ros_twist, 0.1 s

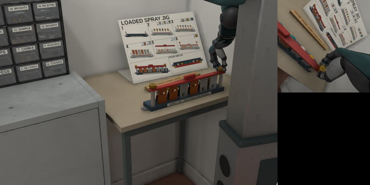R 365 -82 106, -13 -28 -95, 97 17 -18, 19, tips 16 30 124, 24 64 125, 6 64 125. Base. Camera -722 516 551, 89 -20 -42, -23 -97 -2

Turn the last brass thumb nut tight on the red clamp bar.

twist: {linear: {x: 0.000, y: 0.000, z: 0.000}, angular: {x: 0.00, y: 0.00, z: 0.00}}
gripper: {position: 0.004}
thumb: {thumb_x: 0.000, thumb_y: 0.000, thumb_z: 0.000}
index: {index_x: 0.000, index_y: 0.000, index_z: 0.000}
middle: {middle_x: 0.000, middle_y: 0.000, middle_z: 0.000}
cmd_vel: {linear: {x: 0.000, y: 0.000}, angular: {z: 0.00}}
